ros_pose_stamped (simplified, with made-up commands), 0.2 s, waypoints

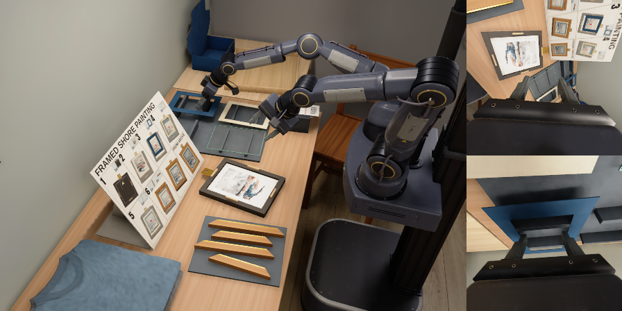R 801 -160 60, 54 5 -84, -8 100 0, 71. L 446 231 279, 56 -17 -81, 78 -23 59, 59. Base. Camera 201 1277 1080, 23 -73 -65, -95 -31 1
right_pose: {position: {x: 0.8007, y: -0.1604, z: 0.0602}, orientation: {x: -0.039, y: 0.959, z: 0.013, w: 0.281}}
right_gripper: {position: 0.0707}
left_pose: {position: {x: 0.4461, y: 0.2306, z: 0.2787}, orientation: {x: 0.762, y: 0.569, z: 0.182, w: 0.250}}
left_gripper: {position: 0.0587}
base: {forward: 0.0000, left: 0.0000, turn_left: 0.000}

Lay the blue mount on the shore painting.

right_pose: {position: {x: 0.8050, y: -0.1601, z: 0.0552}, orientation: {x: -0.039, y: 0.959, z: 0.013, w: 0.282}}
left_pose: {position: {x: 0.4459, y: 0.2305, z: 0.2788}, orientation: {x: 0.762, y: 0.569, z: 0.183, w: 0.249}}
base: {forward: 0.0000, left: 0.0001, turn_left: 0.000}
